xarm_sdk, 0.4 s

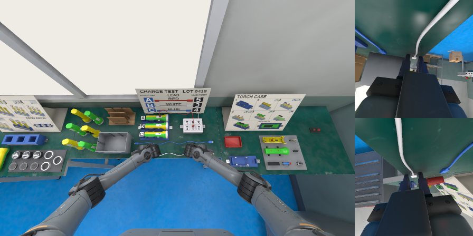R 332 -224 818, 1 -71 -70, 100 2 0, 25. L 325 284 818, -2 71 -71, -100 -2 0, 21. Base. Head 0 69. Camera 216 0 1787, 36 0 -93, 0 -100 0
right.set_servo_cartesian([332.4, -223.9, 818.4, -179.9, 45.3, 91.1])
right.set_gripper_position(222)
left.set_servo_cartesian([324.6, 283.8, 818.4, 179.7, 45.1, -89.1])
left.set_gripper_position(192)
base.move(0.0, 0.0, 0.0)
head.move(0.1, 68.8)

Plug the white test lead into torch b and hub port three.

right.set_servo_cartesian([332.2, -224.0, 817.4, -179.9, 45.3, 91.1])
right.set_gripper_position(0)
left.set_servo_cartesian([324.6, 283.9, 817.4, 179.6, 45.0, -89.2])
left.set_gripper_position(1)
base.move(0.0, 0.1, 0.0)
head.move(0.3, 68.8)
